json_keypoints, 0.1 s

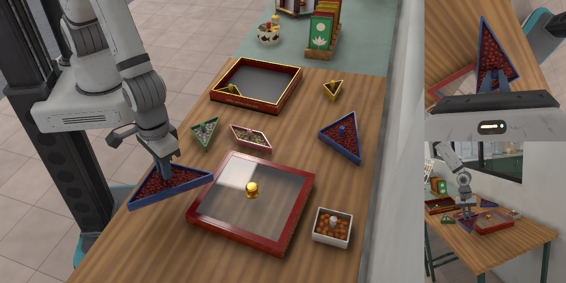R 279 -381 121, 0 -1 -100, -60 80 0, 14. Camera 442 -987 741, -5 75 -66, 100 -1 -9
{"arm": {"points": [279.2, -379.6, 240.6, 289.0, -394.3, 120.7, 268.3, -366.8, 120.6]}}

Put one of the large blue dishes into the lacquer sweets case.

{"arm": {"points": [314.4, -322.2, 240.9, 318.1, -332.4, 121.0, 311.2, -313.6, 120.8]}}
